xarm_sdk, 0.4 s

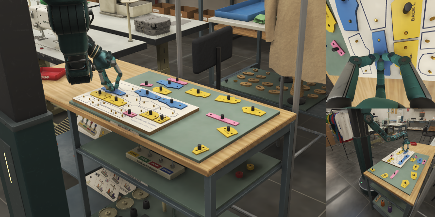R 422 367 50, 20 -14 -97, -79 56 -24, 8, tips 0 -12 152, 11 6 152, -11 6 152. Base. Camera -480 -1097 725, 56 71 -42, 77 -64 -5
arm.set_servo_cartesian([421.6, 367.0, 49.6, -165.8, 0.2, -125.1])
arm.set_gripper_position(48)
arm.move_thumb(0.0, -12.4, 151.8)
arm.move_index(10.6, 6.1, 152.0)
arm.move_middle(-11.0, 6.4, 152.1)
base.move(0.0, 0.0, 0.0)

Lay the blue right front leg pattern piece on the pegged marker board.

arm.set_servo_cartesian([421.6, 366.8, 48.8, -165.9, 0.2, -125.1])
arm.set_gripper_position(74)
arm.move_thumb(0.0, -14.7, 151.8)
arm.move_index(12.4, 7.6, 152.1)
arm.move_middle(-12.9, 7.9, 152.2)
